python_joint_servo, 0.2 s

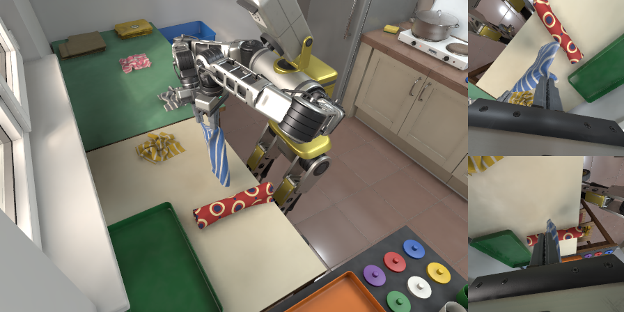R joints 83 49 -67 125 102 -83 -12, 346 -87 227, 1 42 -91, -100 2 0, 2. L joints 126 28 -96 104 124 -94 20, 359 74 327, 0 0 -100, 83 56 0, 3. Torso joints 375. Base. Camera 645 728 919, -33 -61 -72, -88 47 0
right.servo_j([1.453, 0.857, -1.174, 2.183, 1.776, -1.447, -0.214])
right.gripper.move(0.002)
left.servo_j([2.199, 0.497, -1.671, 1.818, 2.156, -1.640, 0.341])
left.gripper.move(0.003)
torso.move(0.375)
base.move(0.000, 0.000, 0.000)

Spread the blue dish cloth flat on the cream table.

right.servo_j([1.495, 0.836, -1.179, 2.183, 1.829, -1.528, -0.185])
right.gripper.move(0.000)
left.servo_j([2.228, 0.494, -1.714, 1.864, 2.202, -1.606, 0.517])
left.gripper.move(0.005)
